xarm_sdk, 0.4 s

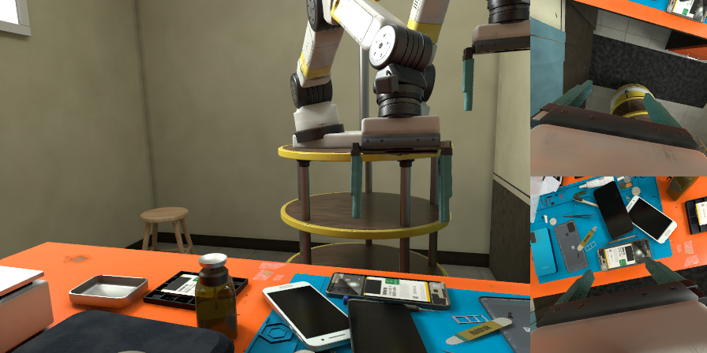R 777 127 111, 35 0 -94, 1 -100 0, 110. L 513 314 266, 0 0 -100, 0 -100 0, 110. Camera 1359 125 263, -93 -33 -16, -33 94 -5
right.set_servo_cartesian([776.5, 126.7, 110.9, -180.0, -20.6, 0.5])
right.set_gripper_position(850)
left.set_servo_cartesian([513.3, 314.0, 266.2, 179.9, -0.1, 0.0])
left.set_gripper_position(850)

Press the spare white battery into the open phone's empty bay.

right.set_servo_cartesian([752.4, 126.2, 133.7, -180.1, -20.0, 0.5])
left.set_servo_cartesian([513.3, 313.9, 266.3, 180.0, -0.1, 0.0])
